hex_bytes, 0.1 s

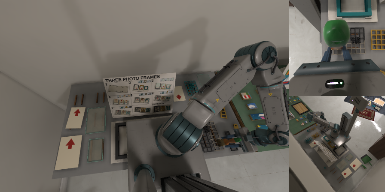R 461 714 85, -48 88 -2, -16 -7 99, 35. Base. Head -6 62. Camera 797, 0 88 47, 100 0 0

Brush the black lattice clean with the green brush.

7EE8D2810800800800C67800800800800800
